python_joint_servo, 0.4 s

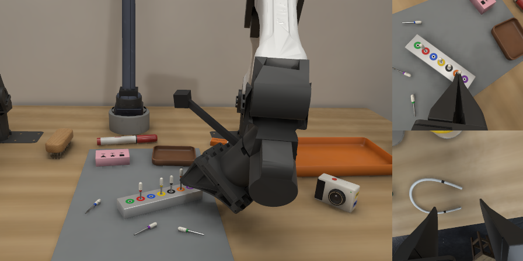R joints 1 25 72 83 91 3, 399 -297 127, 0 -2 -100, 4 100 -3, 75. L joints 13 39 85 77 58 56, 355 108 45, -41 -45 -79, -75 66 1, 1. Camera 908 45 344, -93 13 -36, 12 99 5
right.servo_j([0.013, 0.443, 1.258, 1.446, 1.596, 0.055])
right.gripper.move(0.075)
left.servo_j([0.226, 0.686, 1.475, 1.340, 1.014, 0.971])
left.gripper.move(0.001)

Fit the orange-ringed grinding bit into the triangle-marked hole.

left.servo_j([0.351, 0.567, 1.561, 1.324, 0.989, 1.065])
left.gripper.move(0.000)
